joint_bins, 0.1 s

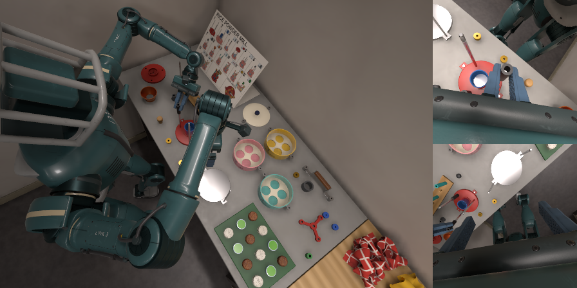R joints 126 15 -95 84 -56 98 -110, 416 -17 396, 0 0 -100, 0 -100 0, 110. L joints 107 81 -116 114 134 -82 85, 303 265 189, -35 -60 -72, -87 50 0, 16. Torso joints 399. Base. Camera 368 -306 1020, 10 43 -90, 100 -4 9

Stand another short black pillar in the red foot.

128 128 128 128 128 128 128 255 120 126 125 126 125 135 121 0 128 128 128 128
